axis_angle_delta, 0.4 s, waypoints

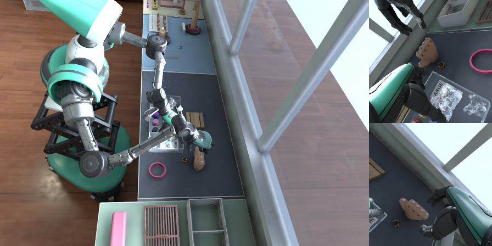R 580 -341 926, 0 1 -100, 97 26 0, 54, tips 15 12 124, 24 81 125, 7 81 125, -10 40 67, -21 39 60. L 477 -226 834, 1 0 -100, -89 46 -1, 71, tips 15 12 123, 16 -104 124, 6 -44 76, -10 -40 66, -21 -39 60. Base. Camera 398 -930 1827, 11 62 -78, 99 0 14

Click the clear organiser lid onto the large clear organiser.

right position: 0.0 0.0 0.0; gripper: 5.4; thumb: 0.0 0.0 0.0; index: 0.0 0.0 0.0; middle: 0.0 0.0 0.0; ring: 0.0 0.0 -0.1; little: 0.0 0.0 0.0
left position: -0.1 1.6 0.0; gripper: 5.9; thumb: 0.0 -1.0 0.2; index: -0.1 1.1 0.1; middle: 0.0 0.1 -0.2; little: 0.0 0.0 0.0
base: 0.0 0.0 0.0
